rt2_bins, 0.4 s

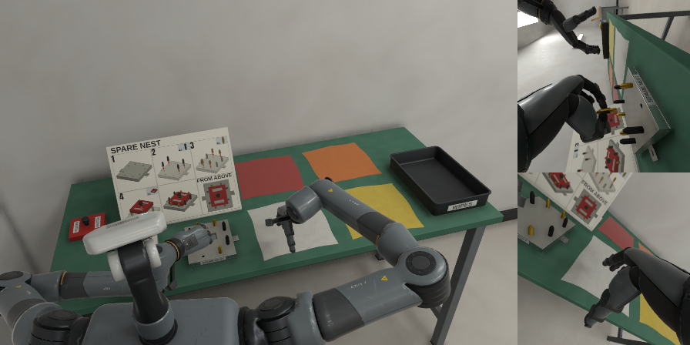R 501 -265 922, 0 0 -100, 99 17 0, 96, tips 17 -13 122, 29 106 123, 6 107 125, -18 107 121. L 531 1 908, 85 7 -52, -22 94 -25, 0, tips 17 -35 107, 25 -57 109, 6 -45 65, -13 -42 58. Base. Camera -386 -205 1778, 82 1 -58, -2 -100 -6

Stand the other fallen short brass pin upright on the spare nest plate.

0 128 128 128 128 128 128 0 128 128 128 128 128 128 128 128 128 128 128 128 122 128 129 125 93 134 255 129 128 128 127 129 128 128 128 128 128 128 128 128 128 128
